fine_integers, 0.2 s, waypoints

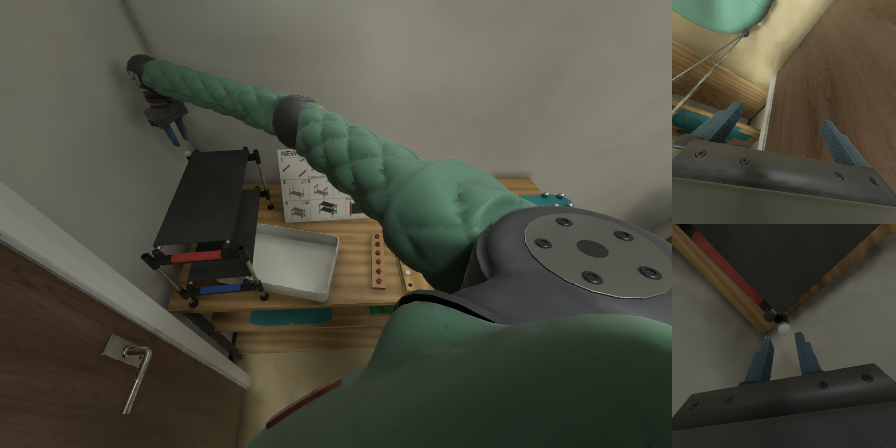R 1063 -119 1159, 0 0 -100, -47 88 0, 31. L 155 300 696, 49 -6 -87, 21 98 5, 110. Base. Head -38 50. Camera 121 -45 1654, 50 -40 -77, -62 -79 1
106318,-11910,115877,-7653,30465,-8,3103,15534,29956,69632,2929,26112,-99,11000,0,0,0,-6666,8696

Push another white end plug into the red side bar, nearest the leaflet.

105829,-12065,119624,-7659,30494,-22,3403,15497,29967,69631,2927,26111,-104,11000,-1,-7,-1,-6642,8689
